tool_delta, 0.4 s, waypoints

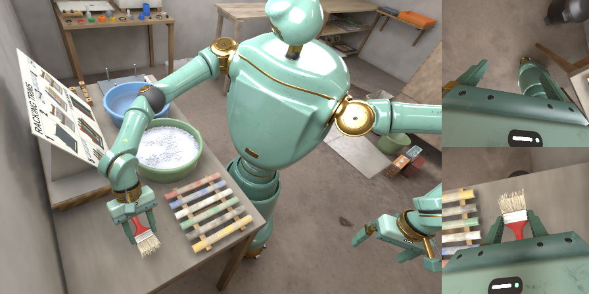R -117 661 294, 29 87 -39, -81 0 -59, 50. L 515 584 257, -1 100 -1, -95 0 30, 110. Base. Camera 1520, 11 70 70, 99 -15 0

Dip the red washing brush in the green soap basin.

R480463420497488531490 L500500500 B500500500
